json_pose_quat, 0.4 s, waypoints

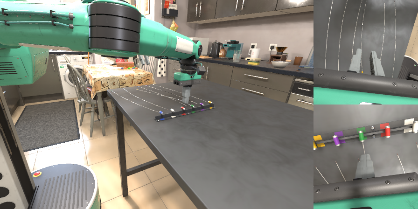R 706 -297 887, 0 -1 -100, -99 -12 1, 0. L 612 -23 1017, 15 -49 -86, -96 -29 0, 20. Camera 340 -855 1124, 35 86 -37, 93 -37 2
{"right": {"position": [0.706, -0.297, 0.887], "rotation": [0.004, 0.750, -0.662, 0.000], "gripper": 0.000}, "left": {"position": [0.612, -0.023, 1.017], "rotation": [0.159, 0.773, -0.576, 0.213], "gripper": 0.020}}

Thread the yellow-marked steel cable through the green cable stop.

{"right": {"position": [0.707, -0.307, 0.887]}}
